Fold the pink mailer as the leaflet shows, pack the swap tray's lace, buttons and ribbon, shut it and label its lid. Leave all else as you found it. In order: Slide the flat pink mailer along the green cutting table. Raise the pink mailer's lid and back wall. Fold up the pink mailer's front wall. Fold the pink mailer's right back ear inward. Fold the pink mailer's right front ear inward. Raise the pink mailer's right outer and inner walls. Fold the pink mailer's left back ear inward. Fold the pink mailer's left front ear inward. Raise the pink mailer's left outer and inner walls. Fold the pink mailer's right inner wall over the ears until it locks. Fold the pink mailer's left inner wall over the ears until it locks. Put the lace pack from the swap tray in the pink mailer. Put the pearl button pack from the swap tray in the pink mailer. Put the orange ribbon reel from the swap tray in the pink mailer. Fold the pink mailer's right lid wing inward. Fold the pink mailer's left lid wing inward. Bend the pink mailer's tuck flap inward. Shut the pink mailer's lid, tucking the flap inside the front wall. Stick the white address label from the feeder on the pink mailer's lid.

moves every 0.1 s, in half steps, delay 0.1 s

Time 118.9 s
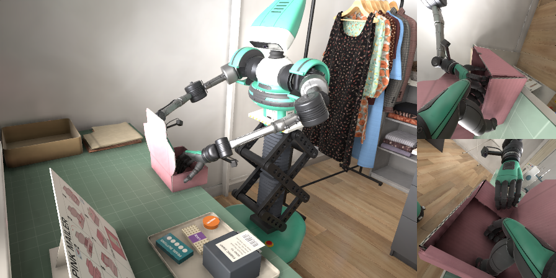C522 R463663560500600498544498410052t515514624i521580625m504580625r488580622l473582609e487602653 L483656527439575476540504409046t515485624i520419625m504430625r488432622l472428610e591576507

Ri500499500 L500514494489496504500
L500514494489496504500t500492499i500505500m500502500r500498500l501500500
Rm500500501 L500510494492496503500t500495500i500505500m500503500r500501500l500502500
Rt498504501 L499508492i500505500m500504500r500502500
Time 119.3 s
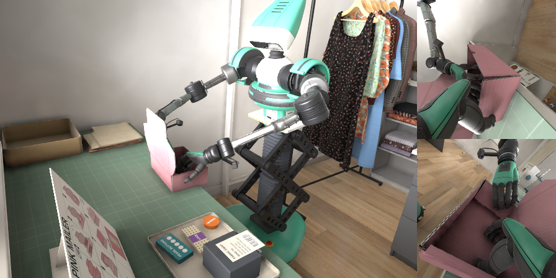C522 R463663560500600498544498410052t515513624i521580625m504580625r488580622l473582609e487602653 L484658527437571468543498410035t515477624i521422625m504431625r488431622l473428610e591575507

L499506492497498500500t501495499i500505499m500504499r500503500l500503500
Ri500498501m500500501 L499506492t501494499i500506500m500505499r500503500l500503500
L499504492499500502500t501494499i500507500m500505499
L501504490499500502500t501493499i500507499m500506499r500502500l500502500
